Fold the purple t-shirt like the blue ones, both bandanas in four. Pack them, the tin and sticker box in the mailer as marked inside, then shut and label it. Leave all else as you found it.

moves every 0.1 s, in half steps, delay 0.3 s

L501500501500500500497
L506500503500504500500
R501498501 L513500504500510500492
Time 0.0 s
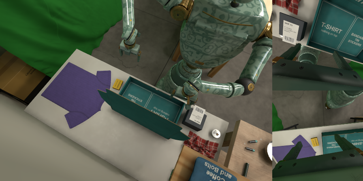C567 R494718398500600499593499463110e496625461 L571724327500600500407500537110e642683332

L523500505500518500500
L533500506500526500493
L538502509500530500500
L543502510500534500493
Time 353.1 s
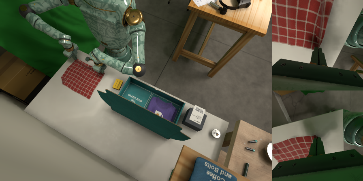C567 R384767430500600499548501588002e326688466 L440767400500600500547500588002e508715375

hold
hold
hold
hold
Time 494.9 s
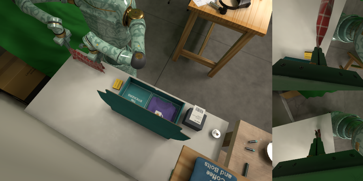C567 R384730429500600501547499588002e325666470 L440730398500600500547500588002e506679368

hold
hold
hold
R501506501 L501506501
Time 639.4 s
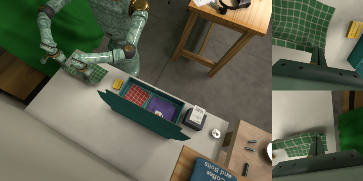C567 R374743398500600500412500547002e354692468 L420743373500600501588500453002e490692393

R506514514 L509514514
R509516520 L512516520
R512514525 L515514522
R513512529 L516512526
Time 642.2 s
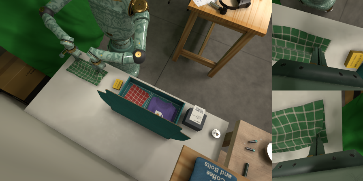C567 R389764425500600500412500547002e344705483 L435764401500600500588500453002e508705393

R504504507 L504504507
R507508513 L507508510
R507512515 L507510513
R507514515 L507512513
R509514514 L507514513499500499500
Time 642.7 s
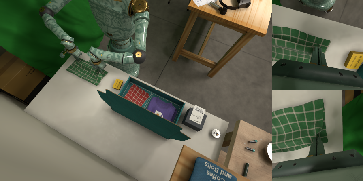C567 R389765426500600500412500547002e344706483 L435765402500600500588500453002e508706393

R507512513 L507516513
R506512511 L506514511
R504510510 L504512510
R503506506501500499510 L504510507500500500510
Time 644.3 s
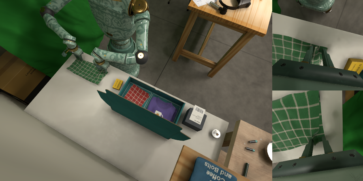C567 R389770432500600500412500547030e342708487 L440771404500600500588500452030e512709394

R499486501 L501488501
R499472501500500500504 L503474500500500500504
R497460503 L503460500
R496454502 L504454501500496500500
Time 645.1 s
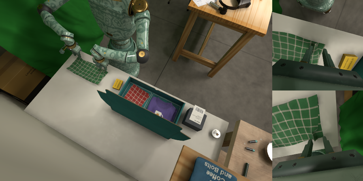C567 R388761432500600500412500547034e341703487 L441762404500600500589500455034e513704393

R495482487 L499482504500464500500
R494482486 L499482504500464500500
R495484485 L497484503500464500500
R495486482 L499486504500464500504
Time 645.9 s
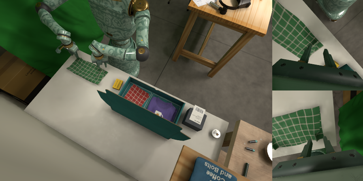C567 R387754427500600500412500547037e341698484 L441754405500600499600500508041e512696391

R492490476 L496490504501464501500
R495492476 L496490504500464500500
R495492476 L494492506500464500500
R494492478500500500503 L494492506500464500503
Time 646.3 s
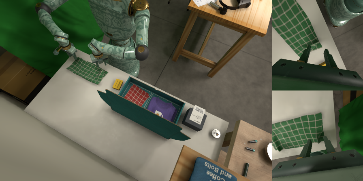C567 R385751421500600500412500547040e343696481 L440752406500600500593500536044e511692390

R495494476 L494494506500464500500
R497494477 L494494506500464500500
R497494480 L496494507500464500500
R498496482 L496496507500464500500
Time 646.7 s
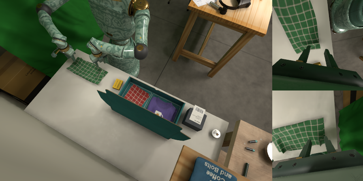C567 R384750416500600501412500547043e345696478 L439750407500600500580500560047e510689390

R500498483 L494496506500464500500
R501498484 L494498506501464499503
R502498486499500501503 L493498507500464500500
R503498489 L493498507499464501503
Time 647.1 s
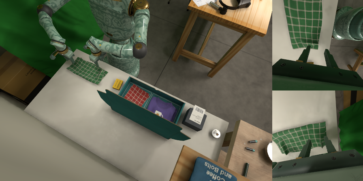C567 R383749411500600501412500547043e348695475 L437749408500600500560501580047e508686390

R505498489500500500500 L493498507500464500500
R508500488 L492500509501464501500
R508500488 L489500509500464503500
R508500488 L489498509499464501500
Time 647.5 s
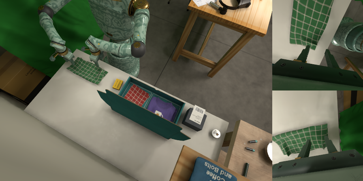C567 R384749408500600500412500547046e350695472 L436749410500600500532500595052e505683390

R510498487500500500503 L489498512500464500500
R511500486501500499500 L488500513500464500503
R512500484 L486500512500464500500
R512500487 L486500512499464501500
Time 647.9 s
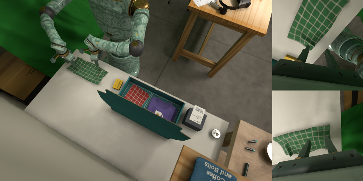C567 R385749405500600501412500547046e352695470 L434749411499600499508501600052e503682390

R514500486 L485500513500464503500
R515500487500500500500 L483500515501464501500
R517500485500500500503 L482500513500464500500
R517500485 L482500513499464501503
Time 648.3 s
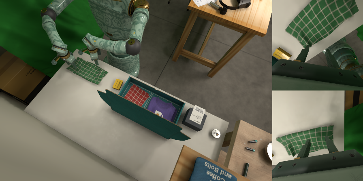C567 R388749402501600502412500547049e356695467 L430750414499600499479501598055e499680390

R517500485500500500500 L482500516499464501500
R518502487 L482500516501464501500
R521502487 L481502515501464501500e478500506
R519502485500500500500 L479504516499464501500
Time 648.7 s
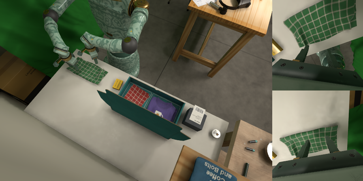C567 R392750398501600502412500547052e361695463 L426750417499600498450501587058e492677392

R521502487501500499503 L481502517499464501500
R521504487 L481502517500464500500
R521504487 L479504516500466500500
R521504490 L481504515500468503500
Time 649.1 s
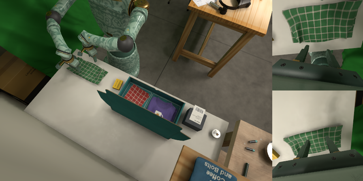C567 R396750395501600503412500547052e365695461 L422751420498600497430501572058e488676393

R517502491 L486502512500476503500
R511500494500500500500 L492500509500484500500
R506500497 L496500504500492500500
hold
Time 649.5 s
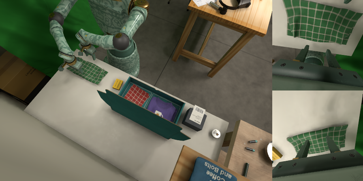C567 R400751392501600503412500547055e370696458 L418752423498600497414500552058e482674395

R501498501
L500498503500500500500
hold
L500500500
R501506501 L501506499
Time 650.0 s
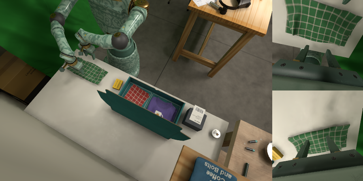C567 R401752392501600503412500547055e372696457 L417752424498600497412500547058e480674396

R503514500 L500512497
R503522500 L500520494499500501500
R504530501501500499500 L500528492
R504536501 L500534492497500500500
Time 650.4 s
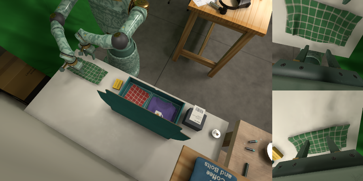C567 R401752392502600503412500547055e372696457 L417752424499600497412500547058e480674396

R503536500503500500500 L498536493
R503534503 L498536496
R501532501 L498536496
R501532501 L500536497
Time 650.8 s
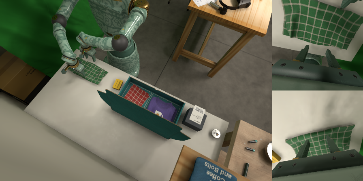C567 R402759391502600504412500547055e374700457 L416758422498600496412500547058e480678396

R501530501 L500532500
R501522501 L500524500
R500514503 L500516500
R501506501
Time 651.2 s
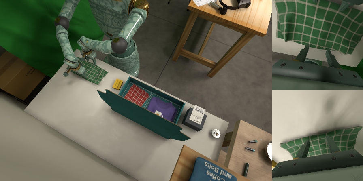C567 R402766392502600505412499547055e377704457 L416767421498600495412501547058e479684396

L500502500
hold
hold
hold
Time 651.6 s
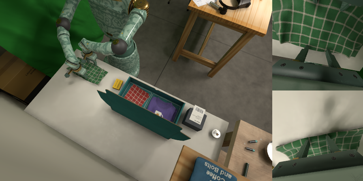C567 R402770392502600505412499547055e378706457 L416771421498600496412500547058e478687397

hold
R499500501
R499504501 L501502501
R501506501 L500504500
R501508501 L500506500
R501508501 L501506501
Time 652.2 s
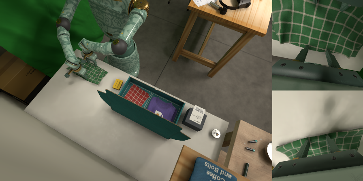C567 R402770392502600505412500547055e378706457 L416771421498600495412500547058e478687397

R500506503 L501506501
R500508503500500500500 L500506500
L500508500500500500503
L500508500500500500503
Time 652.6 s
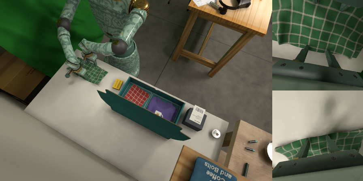C567 R403771392502600505412500547055e378707457 L416772421498600495412500547058e478688397

L501508501500500500497
hold
hold
hold
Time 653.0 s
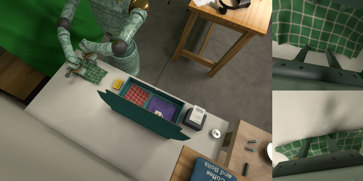C567 R403771392503600504412501547055e378707458 L416772421498600495412500547061e478688397

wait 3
R500508503501500501493 L500508500500500500495
L500506500
hold
R499508501
R499508501503500500493 L503506500501500499492
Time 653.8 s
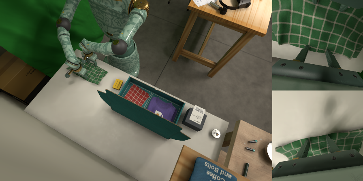C567 R403771392503600504412501547050e378707458 L416772421497600495412500547054e478688397

hold
R499506501501500501493 L501506501500500500492
hold
R499508501501500501493 L501506501500500500492
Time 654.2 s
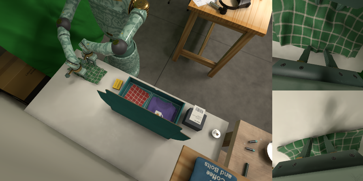C567 R403771392503600504412501547042e378707458 L416772421498600495412500547045e478688397

hold
R500508503501500501493 L500506500501500499493
hold
R497508503501500501493 L501506501500500500492
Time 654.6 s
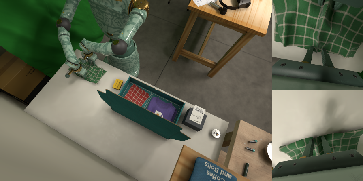C567 R403771392503600504412501547028e378707457 L416772421497600495412500547029e478688397

hold
R497508503503502500494 L503506500501500499494
hold
R499508501501500501495 L501508501500500500495
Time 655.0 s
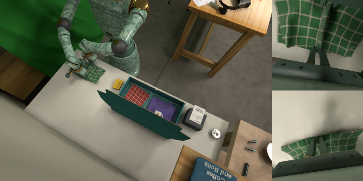C567 R403771392502600504412500547014e378707457 L416772421497600495412500547014e478688397

hold
R499506501500500500500 L501506501
hold
R499508501
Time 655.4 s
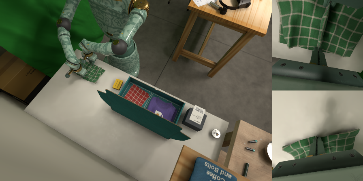C567 R403771392502600504412500547003e378707457 L416772421497600495412500547003e478688397

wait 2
R499504501 L501504501
R499500501 L501498501
R500492503 L501492501
R500486503 L500484500
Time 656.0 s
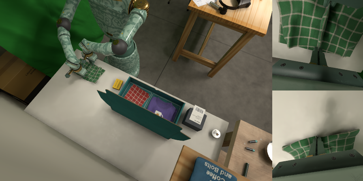C567 R403771392502600504412500547003e378707457 L416772421497600495412500547003e478688397

R501480501 L499478501
R501478501 L500478503
R499478501 L501480501501500499500
R499480501 L500478500
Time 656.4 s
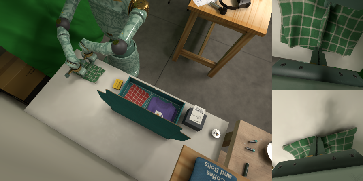C567 R402770392502600504412500547003e377706458 L416771420498600495412500547003e479687396

R501480501 L500478500
R501482501 L501482501
R500486500 L500486500
R500490500 L500490500
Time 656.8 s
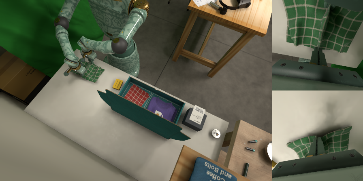C567 R403765392502600504412500547003e375704457 L416765421498600496412500547003e479683396

hold
R501498501
hold
hold
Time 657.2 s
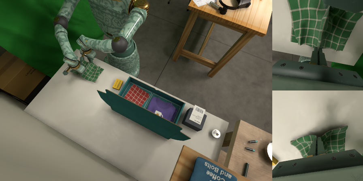C567 R402762392502600504412500547003e375702457 L416763420498600496412500547003e479681396

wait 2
R500488500 L501488501
R501474501 L501474501501498501500
R501460501501496499500 L500460503501496501500
R503450500 L500448503500496500500
R501444501500496500500 L500444500499494499500
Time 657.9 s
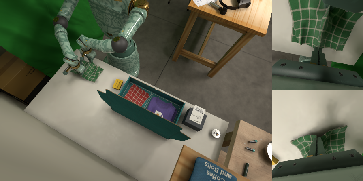C567 R403760392502600504412500547003e374701457 L416761420498600496412500547003e480680396

R501444501501494501500 L501446501500494500500
R503450503501494501500 L500452503500494500500
R503456503500496500500 L501456501
R500464506500506500500 L501462501500508500500
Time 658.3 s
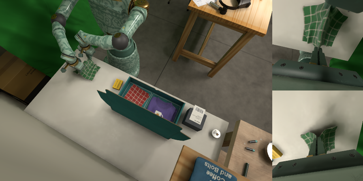C567 R403751392503600505411500545003e373697457 L416751421498600496410500544003e481673396

R499468507500518500500 L504468501500518500500
R497472509500524500500 L507472501500522500500
R496472510500524500500 L510474498500524500500
R493474513500524500500 L513476498500524500500
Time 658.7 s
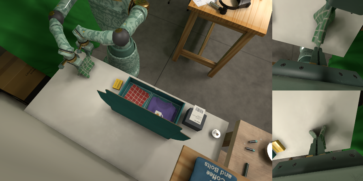C567 R403741393502600505411500546003e371690456 L416741421497600496411500546003e483666396

R492476514500526500500 L513476498500526500500
R492478517501524499500 L514478497500526500500
R492478517501524499500 L517478497500524500500
R493480519500524500500 L517480497500524500500
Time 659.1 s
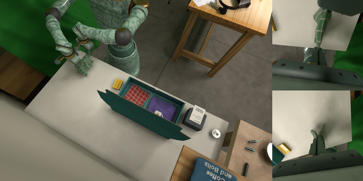C567 R402735395503600504420500560003e368687458 L418736421496600496420499560003e486665396

R491482519500526500500 L515482495500524500500
R492484520500526500500 L515484495499524499500
R492484520500524500500 L515484495499524499500
R493484519501524501500 L514484497500524500500
